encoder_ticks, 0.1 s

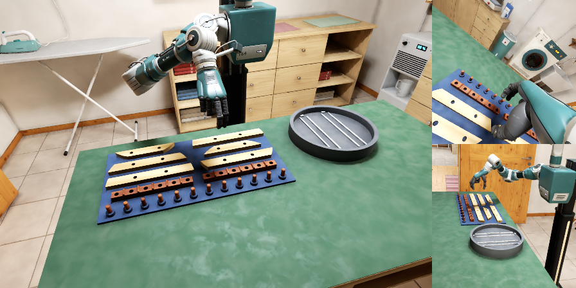R joints 50 59 -30 123 57 -95 43, 504 -233 196, 0 0 -100, 100 0 0, 63, tips 15 7 124, 24 84 126, 6 87 125, -10 40 66, -21 39 60. Torso joints 659. Base. Camera 1127 -380 586, -78 17 -61, 24 97 -4
2612,2720,1707,3447,2694,972,2540,63,15,7,124,24,84,126,6,87,125,-10,40,66,-21,39,60,659,0,0,2048

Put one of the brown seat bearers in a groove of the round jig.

2597,2648,1645,3393,2598,1011,2541,43,15,19,124,24,73,126,6,75,125,-10,41,66,-22,39,60,659,0,0,2048
